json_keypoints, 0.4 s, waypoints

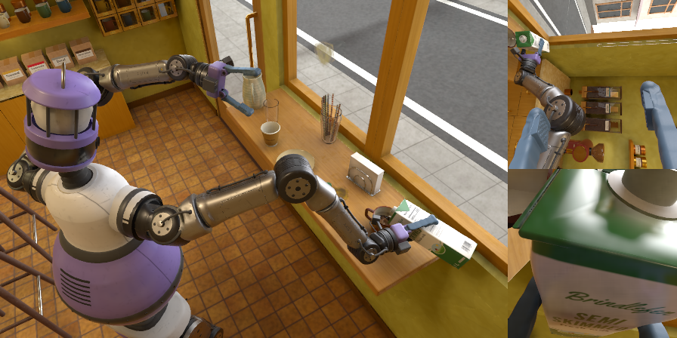R 407 -866 115, 68 -73 -8, -4 -15 99, 70. L 374 -357 506, -3 -98 -17, 18 -18 97, 100. Camera -317 -719 1013, 62 34 -71, 41 -91 -9
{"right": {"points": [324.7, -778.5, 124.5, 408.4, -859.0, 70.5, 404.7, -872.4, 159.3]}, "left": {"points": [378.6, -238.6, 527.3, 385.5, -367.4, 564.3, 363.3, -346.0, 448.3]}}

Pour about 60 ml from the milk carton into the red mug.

{"right": {"points": [324.4, -777.5, 126.5, 408.0, -858.7, 74.9, 404.6, -870.8, 160.1]}, "left": {"points": [378.1, -237.1, 527.8, 385.0, -365.8, 565.1, 362.9, -344.6, 449.0]}}
